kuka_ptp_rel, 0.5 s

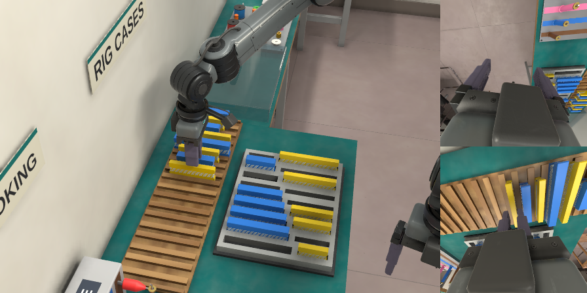R joints -26 -10 22 101 -3 -74 53, 229 -334 72, 0 0 -100, -96 -27 0, 18. L joints 3 0 -5 99 -1 -102 6, 449 209 228, 0 0 -100, 0 -100 0, 94. Torso joints 684. Base. Camera 1081 187 953, -67 -36 -65, -48 88 1

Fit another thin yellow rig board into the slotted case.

R: PTP_REL {A1 0.87, A2 0.30, A3 0.54, A4 -2.38, A5 -0.17, A6 1.48, A7 -0.22}
